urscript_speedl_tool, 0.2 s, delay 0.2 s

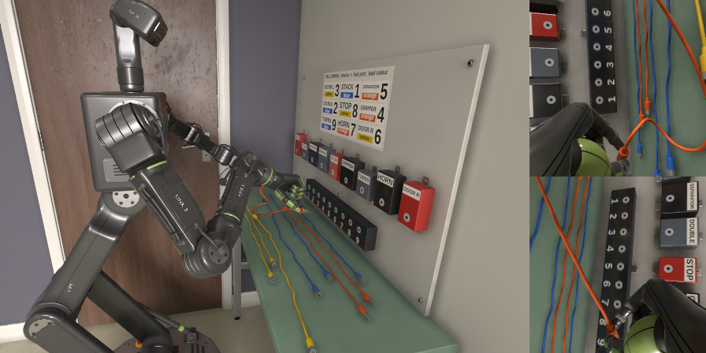R 120 353 841, 63 70 -35, 52 -4 85, 3, tips 15 33 124, 16 58 126, 7 44 66, -10 42 59, -22 41 53. L 2 395 1191, 33 69 65, -91 5 41, 3, tips 13 -34 124, 16 -59 125, 7 -44 66, -10 -42 59, -21 -40 53. Base. Camera 497, 1 29 96, 100 -2 0

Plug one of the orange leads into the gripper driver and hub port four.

speedl(in_tool([-0.057, 0.018, -0.053, -0.39, 0.02, -0.46]), a=5) # right
rq_move(255) # right
set_thumb([0.000, 0.000, 0.000]) # right
set_index([0.000, 0.000, 0.000]) # right
set_middle([0.000, 0.000, 0.000]) # right
set_ring([0.000, 0.000, 0.000]) # right
set_little([0.000, 0.000, 0.000]) # right
speedl(in_tool([0.040, -0.135, -0.075, 0.47, 0.05, 0.47]), a=5) # left
rq_move(255) # left
set_thumb([-0.002, -0.002, 0.003]) # left
set_index([0.000, 0.000, 0.000]) # left
set_middle([0.000, 0.000, 0.000]) # left
set_ring([0.000, 0.000, 0.000]) # left
set_little([0.000, 0.000, 0.000]) # left
set_base([0.000, 0.000, 0.00])
